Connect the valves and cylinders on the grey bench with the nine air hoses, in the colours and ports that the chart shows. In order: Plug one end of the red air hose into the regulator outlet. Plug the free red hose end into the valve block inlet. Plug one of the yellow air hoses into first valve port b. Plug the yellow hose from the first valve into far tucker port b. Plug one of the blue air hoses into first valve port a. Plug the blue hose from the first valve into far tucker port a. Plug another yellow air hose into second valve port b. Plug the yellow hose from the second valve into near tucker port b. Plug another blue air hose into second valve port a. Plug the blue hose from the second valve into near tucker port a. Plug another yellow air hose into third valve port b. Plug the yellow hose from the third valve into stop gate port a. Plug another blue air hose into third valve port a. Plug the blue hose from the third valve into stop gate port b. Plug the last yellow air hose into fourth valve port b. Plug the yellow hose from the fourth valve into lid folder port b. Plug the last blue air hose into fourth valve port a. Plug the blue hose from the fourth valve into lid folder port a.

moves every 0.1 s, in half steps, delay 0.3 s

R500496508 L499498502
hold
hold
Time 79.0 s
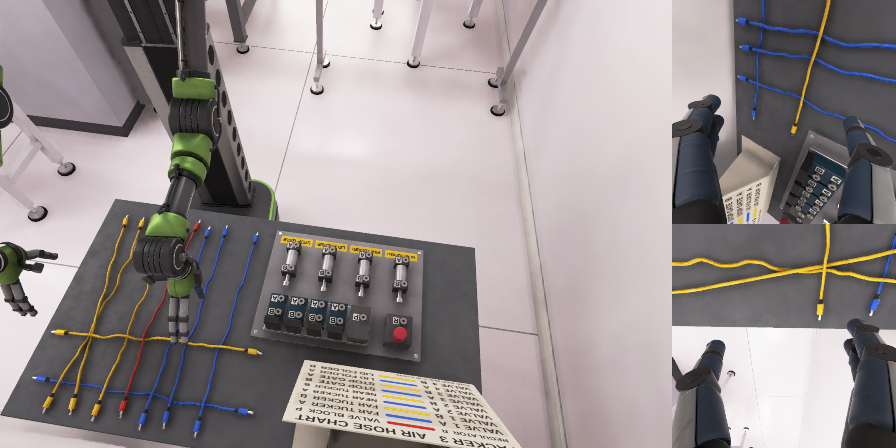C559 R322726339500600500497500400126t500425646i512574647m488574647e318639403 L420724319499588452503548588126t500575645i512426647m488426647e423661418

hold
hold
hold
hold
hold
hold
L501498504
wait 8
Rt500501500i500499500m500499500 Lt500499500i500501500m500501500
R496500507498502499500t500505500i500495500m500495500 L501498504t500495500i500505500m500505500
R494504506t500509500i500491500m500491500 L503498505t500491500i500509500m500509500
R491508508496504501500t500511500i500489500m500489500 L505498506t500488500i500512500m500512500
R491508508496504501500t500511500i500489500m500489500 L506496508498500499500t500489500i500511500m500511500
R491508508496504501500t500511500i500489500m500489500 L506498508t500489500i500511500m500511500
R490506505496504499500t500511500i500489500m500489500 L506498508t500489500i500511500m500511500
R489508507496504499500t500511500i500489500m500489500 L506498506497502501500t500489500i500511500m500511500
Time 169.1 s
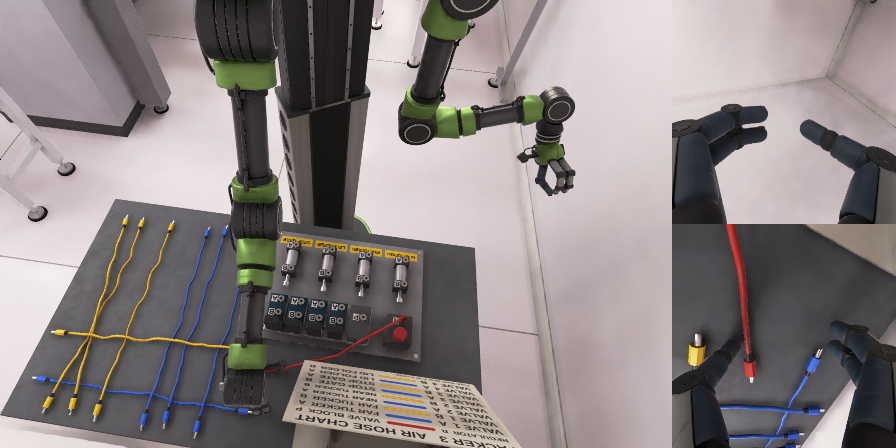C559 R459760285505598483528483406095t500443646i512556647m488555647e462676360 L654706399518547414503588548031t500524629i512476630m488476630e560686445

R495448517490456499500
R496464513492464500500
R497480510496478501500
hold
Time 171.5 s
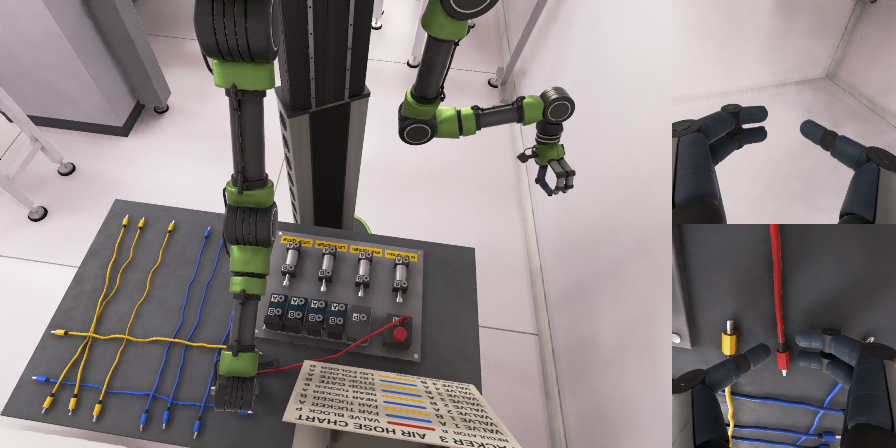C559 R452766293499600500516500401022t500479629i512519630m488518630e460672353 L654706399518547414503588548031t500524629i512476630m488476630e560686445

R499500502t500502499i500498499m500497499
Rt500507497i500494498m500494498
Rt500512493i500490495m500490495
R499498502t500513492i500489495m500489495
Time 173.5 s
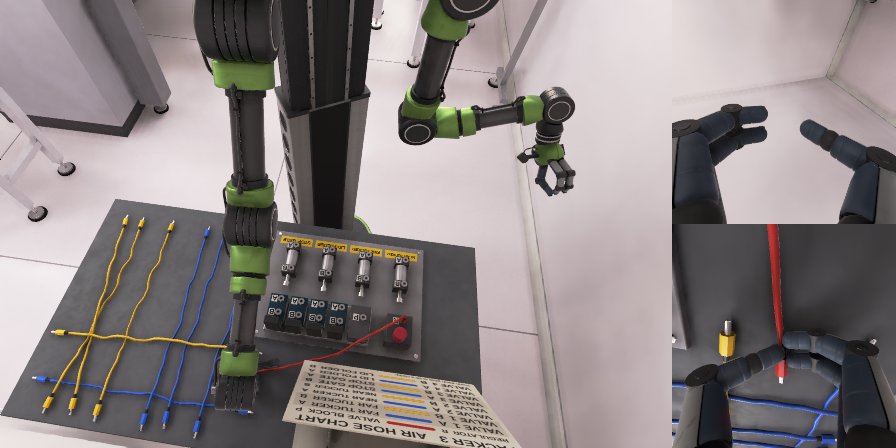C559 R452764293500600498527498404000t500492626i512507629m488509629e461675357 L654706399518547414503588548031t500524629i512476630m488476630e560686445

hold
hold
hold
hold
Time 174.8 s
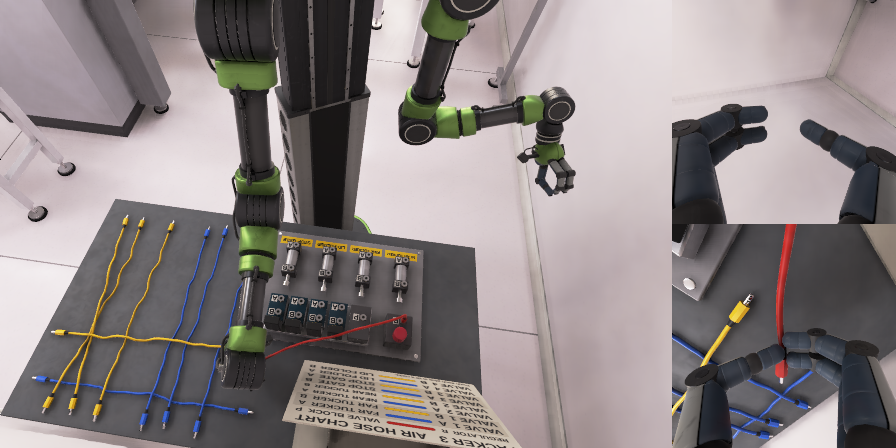C559 R453755294512598487559483421000t500492626i512507629m488509629e461682375 L654707399518547414503588548031t500524629i512476630m488476630e560686445

R526430550470518442500
R531428554470520440500
R542430559475520440500
R551436566477520438500
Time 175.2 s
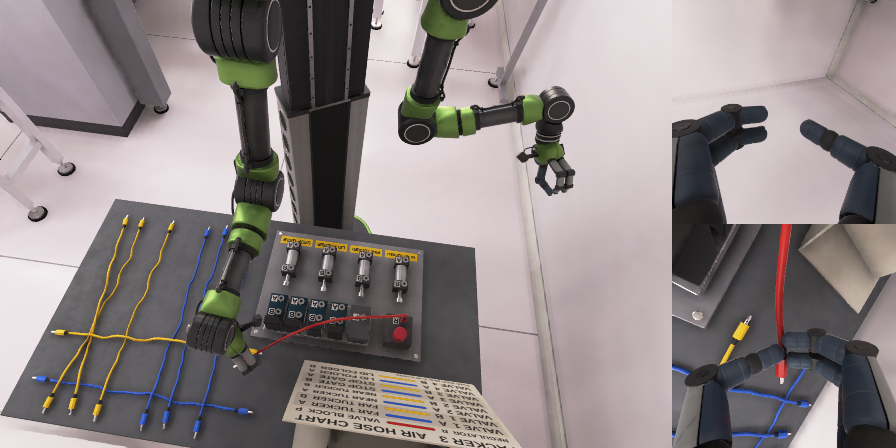C559 R456745300540586468541452422000t500492626i512507629m488509629e460685390 L654706400518547414503588548031t500524629i512476630m488476630e560686445

R556450563484518443500
R554464557488516450500
R538480539494510467500
R521490521
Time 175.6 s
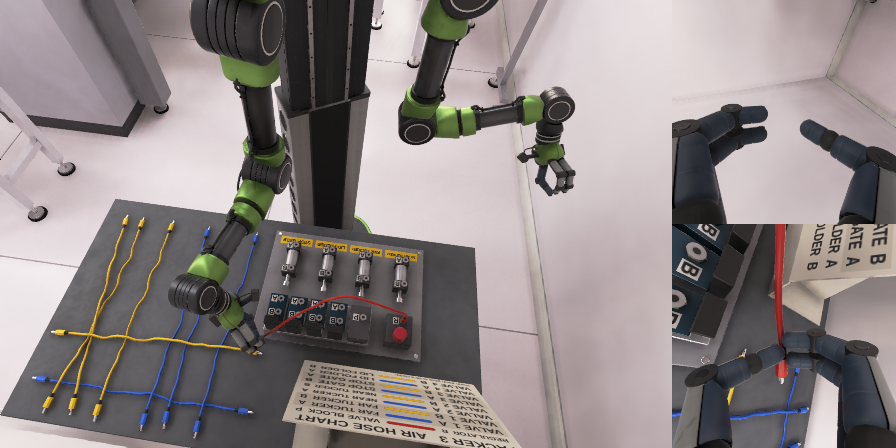C559 R463734309560564452513433427000t500492626i512507629m488509629e465686405 L654706399518547414503588548031t500524629i512476630m488476630e560686445

hold
hold
R499500502501500498500i500491494
R499500502
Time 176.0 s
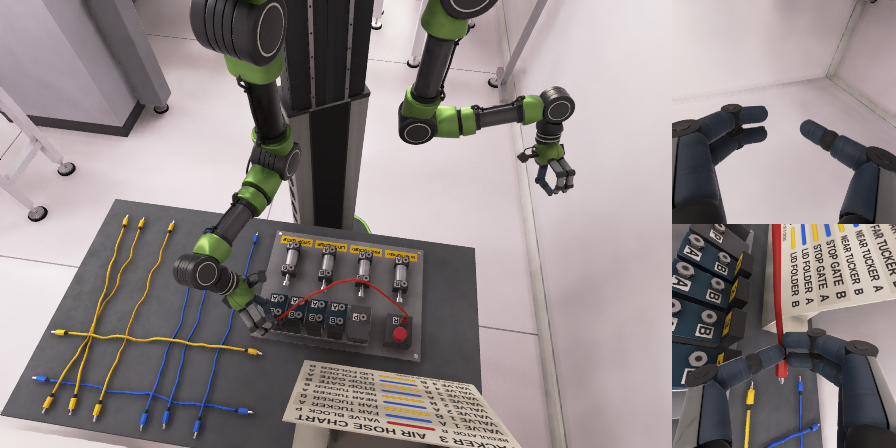C559 R469730315567550446496429430000t500492626i512507629m488509629e467686411 L654707400518547414503588548031t500524629i512476630m488476630e560686445

hold
B497502500
B488507500
B474515500
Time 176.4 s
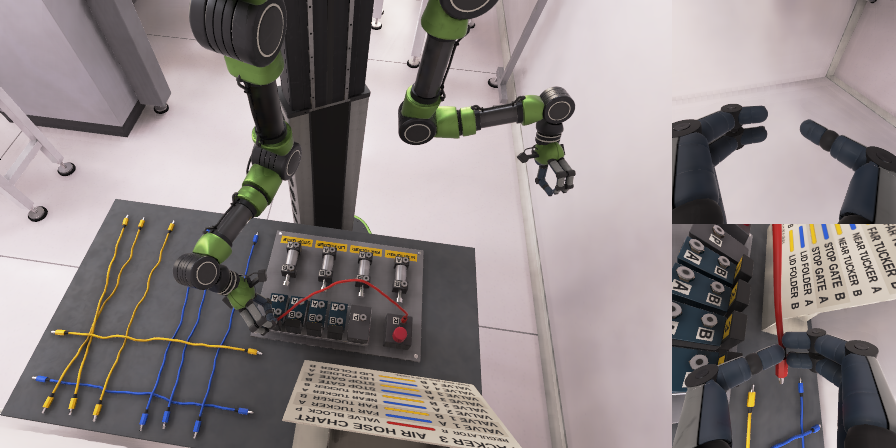C559 R469730315568550446495429429000t500492626i512507629m488509629e467686411 L654706399518547414503588548031t500524629i512476630m488476630e560686445

B462523500
B453528500
B448531501
B447531501
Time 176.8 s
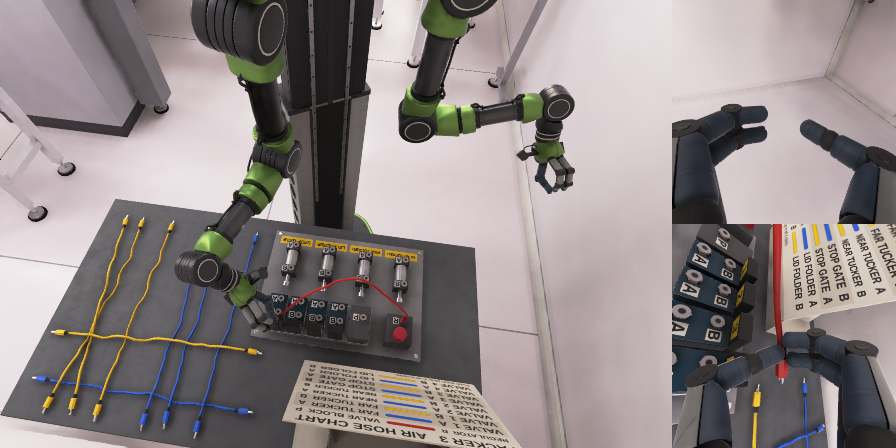C559 R470731321568550446495430429000t500492626i512507629m488509629e469686421 L655707405518548414503587549031t500524629i512476630m488476630e561686455

B451529500
B460523500
B472516500
B486508500
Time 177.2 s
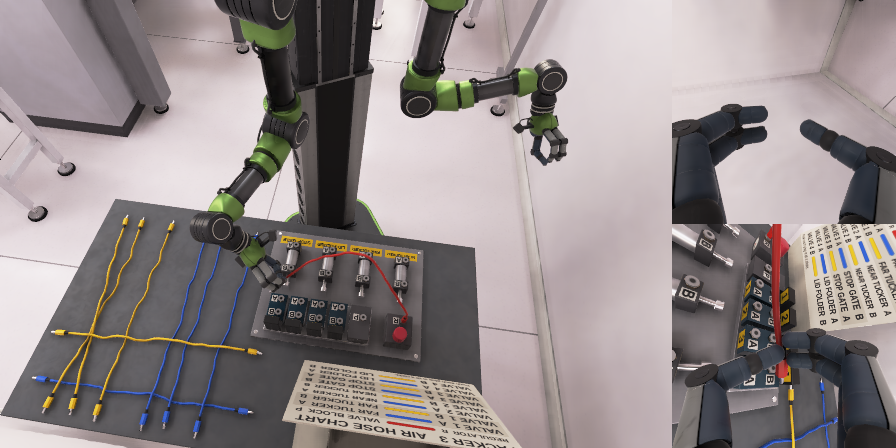C559 R474730348568549446496429430000t500492626i512507629m488509629e472686445 L659706433518547413502588548031t500524629i512476630m488476630e565686480

hold
hold
hold
hold
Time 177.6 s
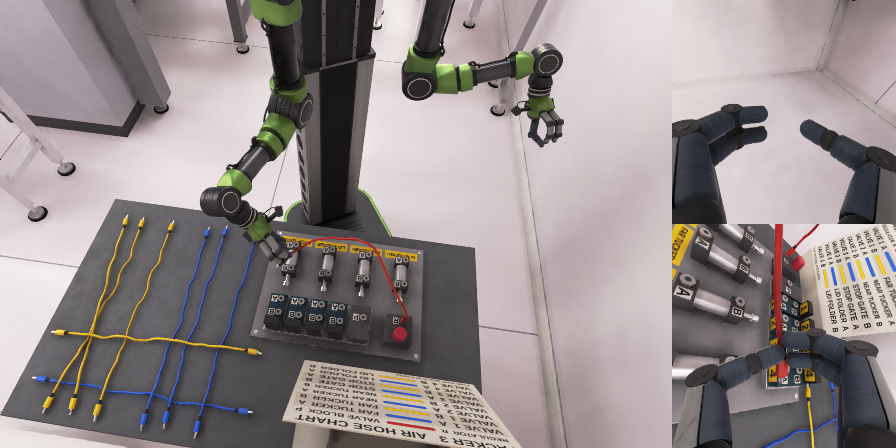C559 R475730360568549446495429430000t500492626i512507629m488509629e473686454 L660706444518547413503588548031t500524629i512476630m488476630e566686488

hold
hold
hold
hold
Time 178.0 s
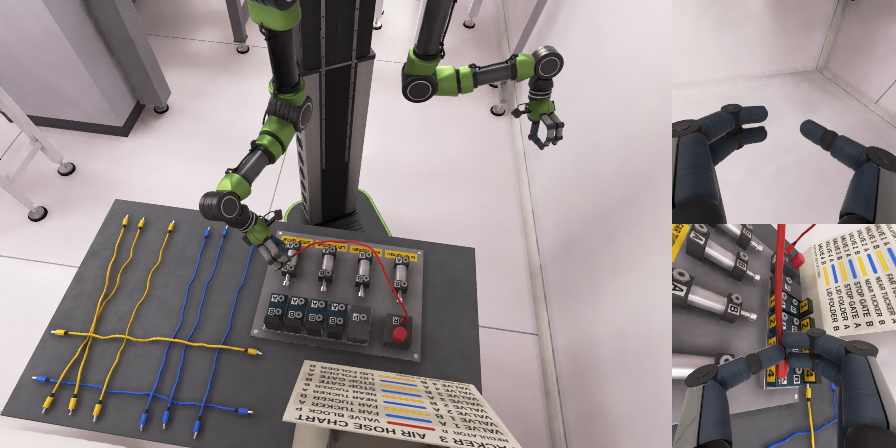C559 R475731358568550446495430429000t500492626i512507629m488509629e473686454 L660707442518547414503587548031t500524629i512476630m488476630e566686488

hold
hold
hold
hold
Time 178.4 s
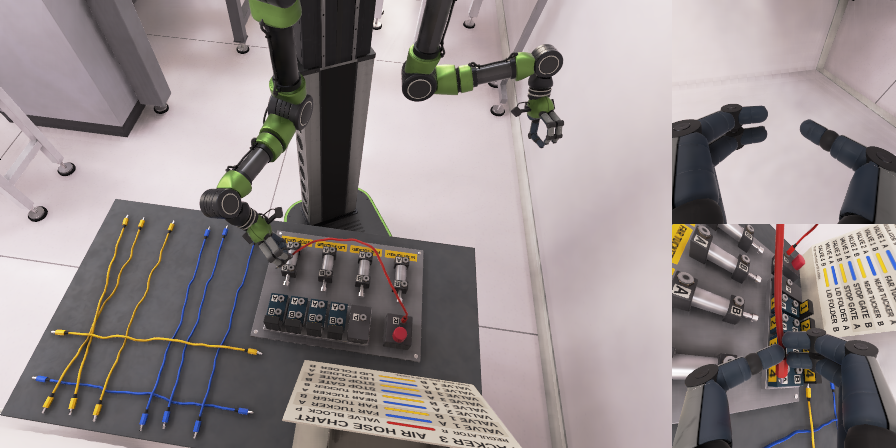C559 R475730359568550446495429429000t500492626i512507629m488509629e473686454 L660706443518547414503588548031t500524629i512476630m488476630e566686488

R523500507502504482500
R550504507505510464500
R580506498507518445500
R601504479505526439500
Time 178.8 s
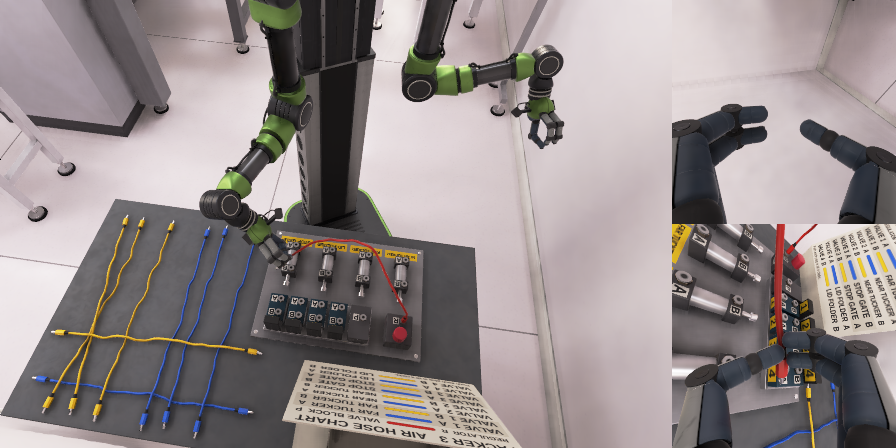C559 R475730358568550446495429429000t500492626i512507629m488509629e473686454 L660707443518547414503588548031t500524629i512476630m488476630e566686488

R617498455503534438500
R627492435499540441500
R629482423501546444500
R625472422503550442500
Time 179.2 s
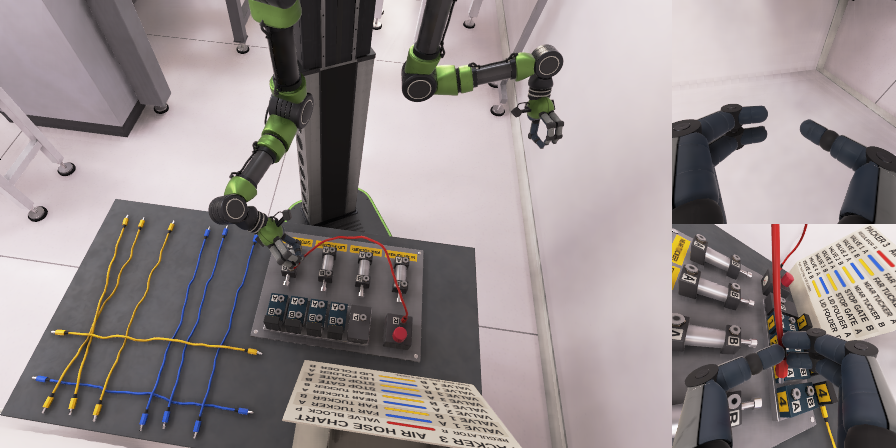C559 R488731357574531440469436429000t500492626i512507629m488509629e474685456 L660706443518547414503588548031t500524629i512476630m488476630e566686488

R612462422508550442500
R602460423512550441500
R585478424519546445500t500511494m500488494
R571502426524542451500
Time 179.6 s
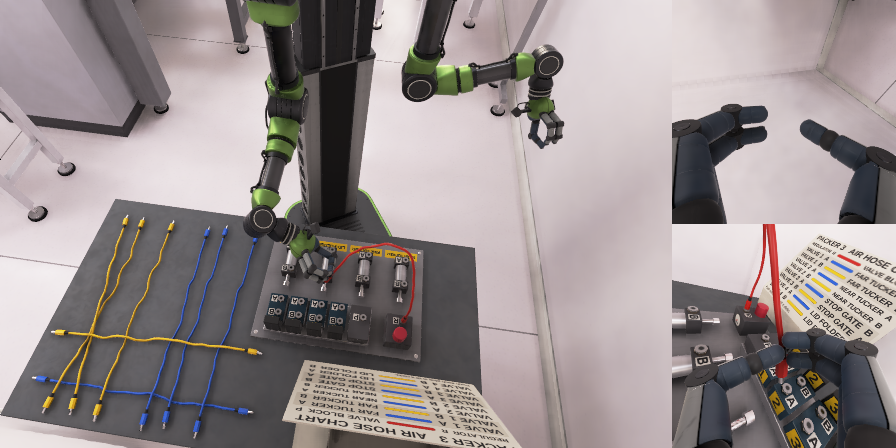C559 R509727344563510423435452441000t500492626i512507629m488509629e470685458 L660707443518547414503588548031t500524629i512476630m488476630e566686488

R550528440522530463500
R533544454515520478500t500511493i500490494
R519552466
R512552474503504497500
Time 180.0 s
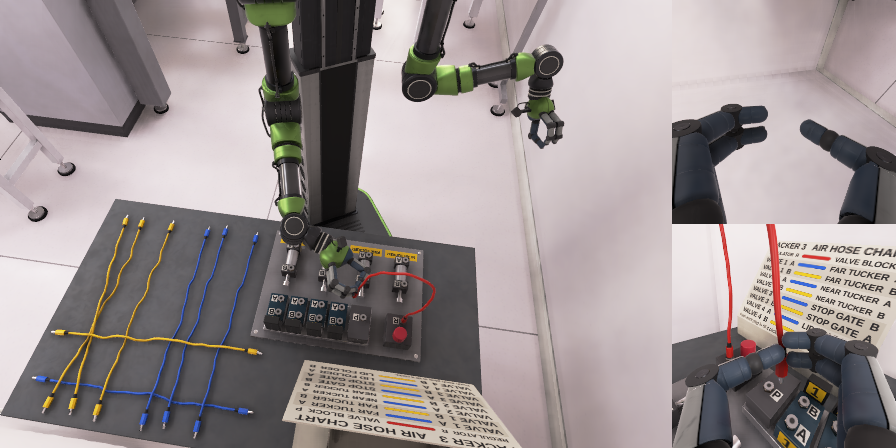C559 R522724331543503410412480457000t500492626i512507629m488509630e468686451 L660707443518547414503588548031t500524629i512476630m488476630e566686488

R507536485
hold
hold
hold
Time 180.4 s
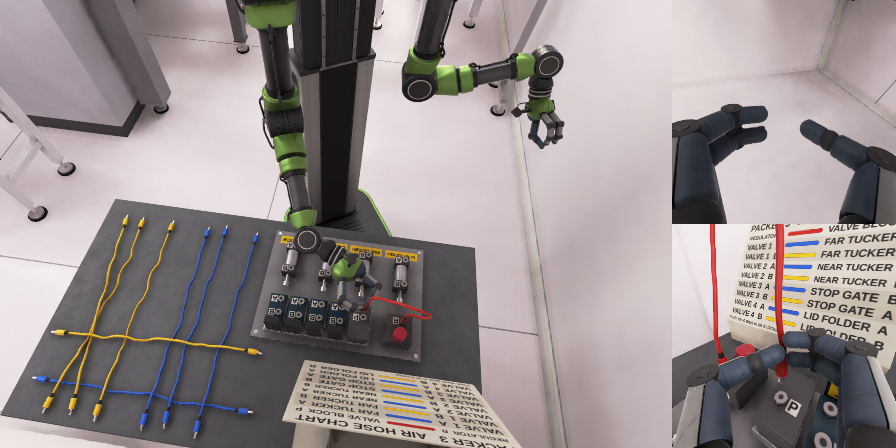C559 R526732325538505407408489462000t500492626i512508630m488509630e470686443 L660707443518547414503588548031t500524629i512476630m488476630e566686488

R497500501
hold
hold
hold
hold
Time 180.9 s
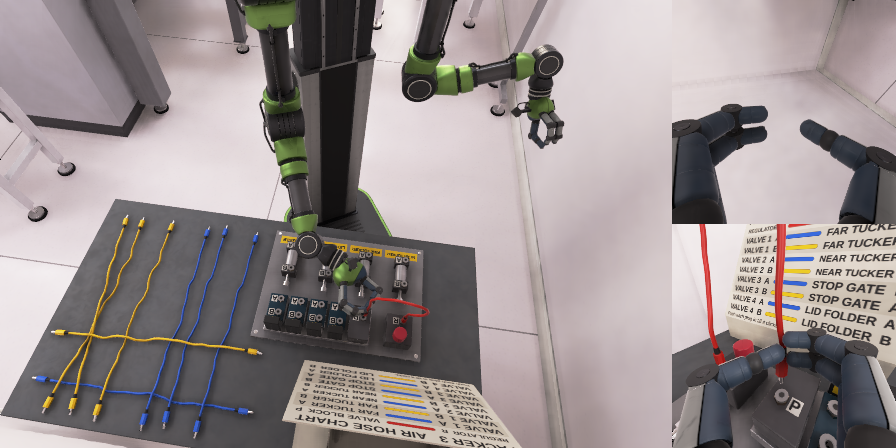C559 R526734325538505407408489462000t500492626i512508630m488509630e470686442 L660707443518547414502588548031t500524629i512476630m488476630e566686488

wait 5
R498508508
R496516511502500501500
R496522513
R498520508
R499516502
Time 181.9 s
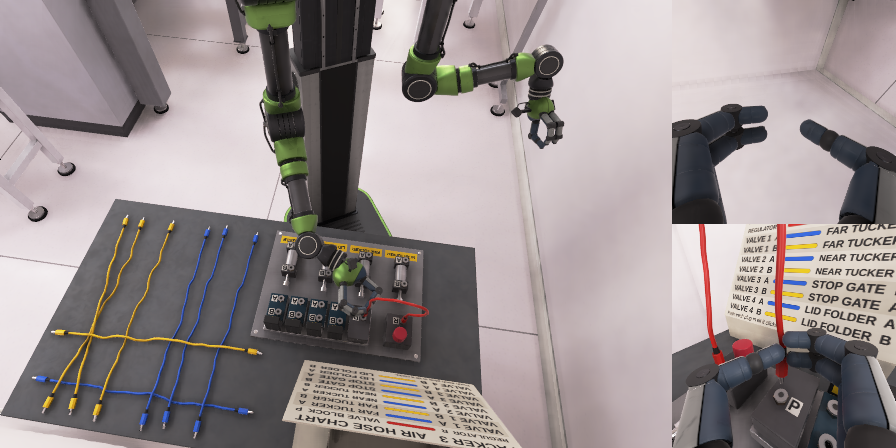C559 R526734325538505407408489462000t500492626i512508630m488509630e470686442 L660707443518547414503588548031t500524629i512476630m488476630e566686488

R501512498
R501510496
R501508496
R501508496
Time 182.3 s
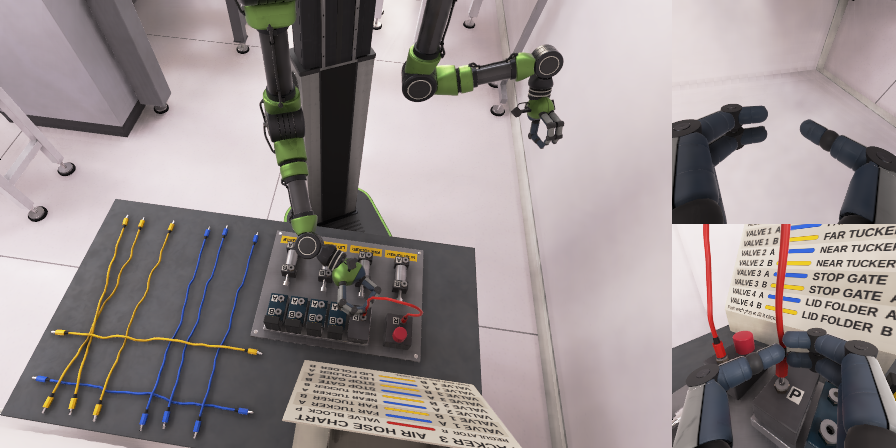C559 R526738326538506408408489462000t500492626i512508631m488509630e470686441 L660707443518547414502588548031t500524629i512476630m488476630e566686488

R501508498
R497510503
R496514507
R495516509
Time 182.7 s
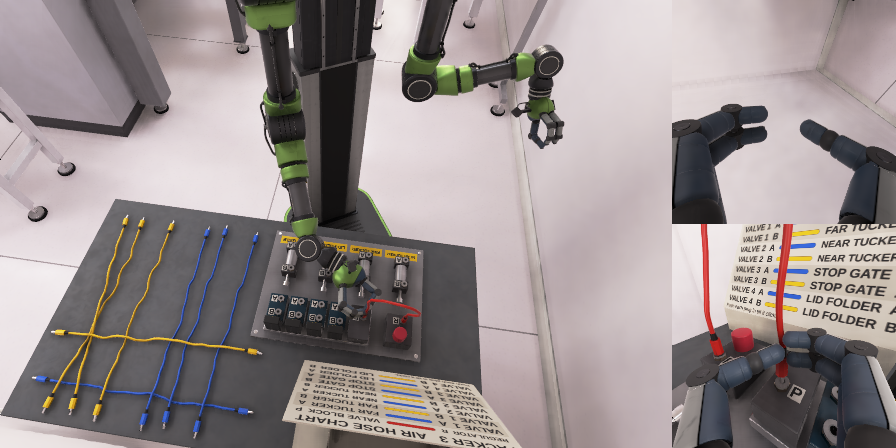C559 R526740325538506408408489462000t500492626i512508631m488509630e471686439 L660707443518547414503588548031t500524629i512476630m488476630e566686488

R498518508
R498518506
R496518505
R496520507
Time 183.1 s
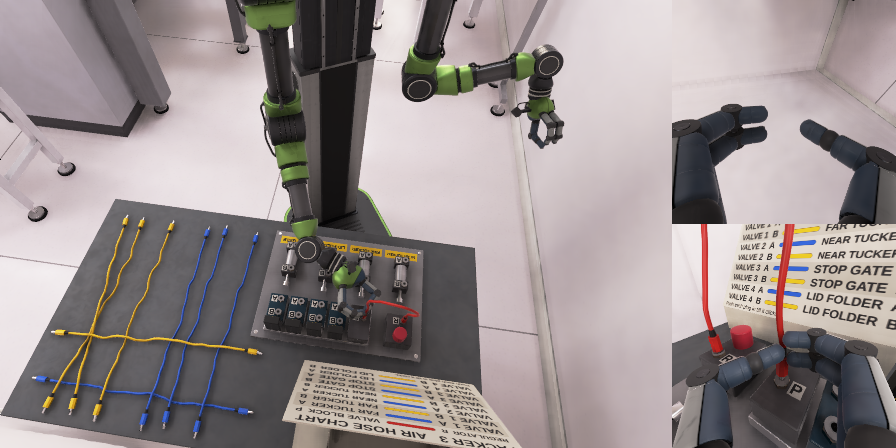C559 R526741326538506408408489462000t500492626i512508631m488509630e471686438 L660707443518547414502588548031t500524629i512476630m488476630e566686488

R496522507
R496518505
R497516503
R498516499
